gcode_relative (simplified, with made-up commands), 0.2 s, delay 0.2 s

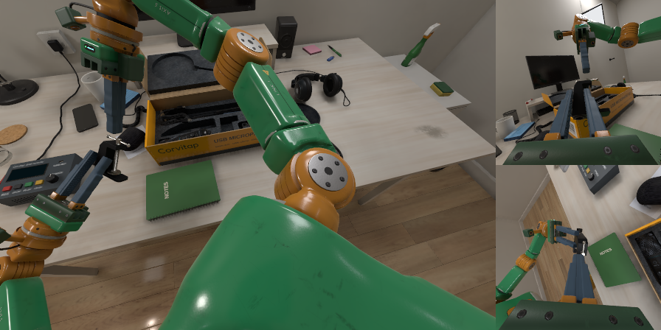R 440 -144 260, 4 59 -81, 17 -80 -57, 0. L 463 -81 206, 8 -97 25, -98 -12 -13, 22. Camera 91 -61 517, 27 -46 -85, -86 -51 0

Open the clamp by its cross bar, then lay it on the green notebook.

T1 G91 G1 X0.2 Y0.4 Z0.7 A0.1 B0.1 C-0.2 S0.0
T2 G91 G1 X0.2 Y1.0 Z0.9 A-0.4 B0.0 C0.2 S0.2
